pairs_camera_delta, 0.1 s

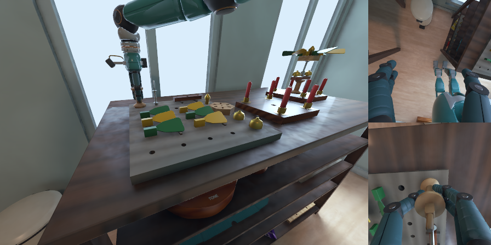R -177 -102 476, 0 91 42, -37 -39 84, 13, tips 0 -17 145, 12 13 146, -12 13 146. L -413 -148 13, 0 91 42, 82 -24 52, 126, tips 0 75 145, 12 -74 147, -12 -74 147. Base. Head -35 25. Camera 170, 0 -91 -42

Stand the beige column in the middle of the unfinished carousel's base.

R: position x=+0 y=-7 z=-3 grip=-13 thumb thumb_x=+0 thumb_y=+9 thumb_z=-3 index index_x=+0 index_y=-8 index_z=-3 middle middle_x=+0 middle_y=-7 middle_z=-3 | base forward=+0 left=+0 turn_left=+0.0 | head pan=+0.1 tilt=+0.0
